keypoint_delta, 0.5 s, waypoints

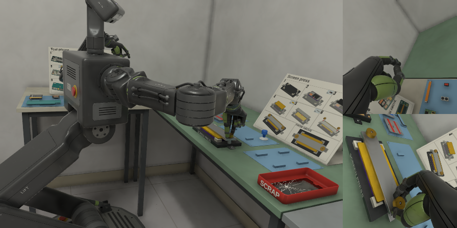R 250 352 990, 4 100 0, 47 -2 88, 18, tips 14 30 124, 24 61 124, 8 66 125, -10 40 62, -21 40 55. L -281 172 1601, 17 94 30, -49 34 -80, 0, tips 33 -78 94, 29 -110 121, 5 -40 64, -10 -37 59, -22 -38 55. Base. Camera 403, 2 28 96, 100 -8 0

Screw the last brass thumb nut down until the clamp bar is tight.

R501499501503500518498500479t505530487i497488496m498480491r500501496l500501496 L499500501501501499501501499t500500501i500500500m500500500r500500500l500500500 B500500500
